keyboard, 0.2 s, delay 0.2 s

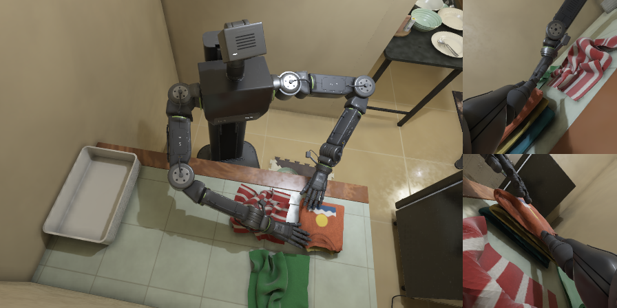R 248 1044 187, 36 93 -11, 89 -38 -27, 25, tips 47 87 63, 22 121 81, 4 129 86, -15 122 82, -34 103 71. L 344 1020 342, -17 91 -37, 37 40 84, 25, tips 47 -87 62, 22 -120 81, 4 -129 86, -15 -121 82, -33 -103 72. Base. Camera 1909, 2 89 46, 100 -2 0

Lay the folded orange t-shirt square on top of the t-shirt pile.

R> x16 ring 1 1 -1 L> f4 x1
